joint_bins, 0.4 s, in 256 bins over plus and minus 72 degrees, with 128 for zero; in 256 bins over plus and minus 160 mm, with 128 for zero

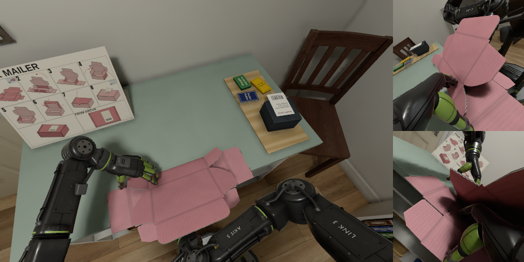R joints 44 9 -99 106 -10 -90 92, 365 83 799, 26 5 -96, 95 16 27, 96, tips 14 -13 123, 21 106 124, 4 108 124, -13 107 122, -28 104 102. L joints 54 23 -47 54 88 -97 -76, 489 161 846, -25 4 -97, 20 98 -1, 96, tips 15 12 123, 20 -105 124, 4 -106 125, -13 -107 122, -28 -104 102. Torso joints 451. Base. Camera 286 24 1471, 46 -17 -87, -35 -94 0

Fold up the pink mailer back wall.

132 127 136 129 149 127 120 255 129 129 129 128 128 128 128 127 129 128 128 128 128 128 128 126 130 136 124 137 129 128 231 128 128 128 129 129 128 128 128 128 128 128 128 128 128 128 128 128 128 128
